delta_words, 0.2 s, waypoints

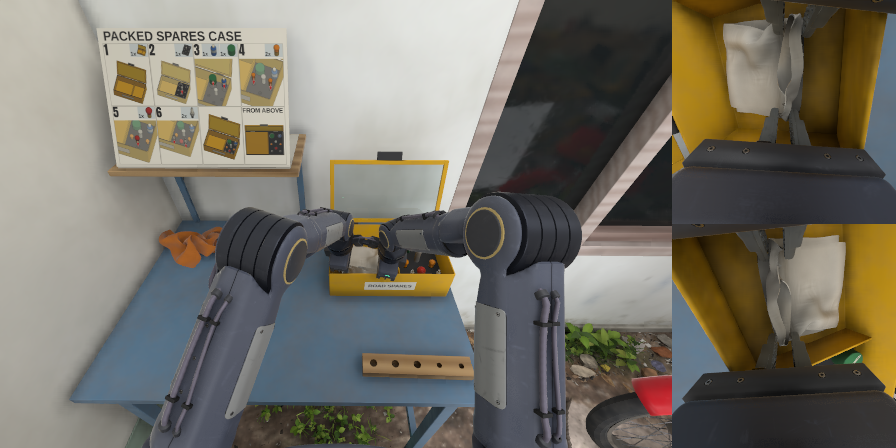R 135 650 529, -2 95 30, 18 -29 94, 20. L 28 650 551, 13 95 27, -19 29 -94, 16. Base. Head 0 41. Camera 696, 0 66 75, 100 0 0

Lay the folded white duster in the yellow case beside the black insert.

R right 0 tipaway 0 open 2 L down 1 tipaway 0 open 6 B500500500
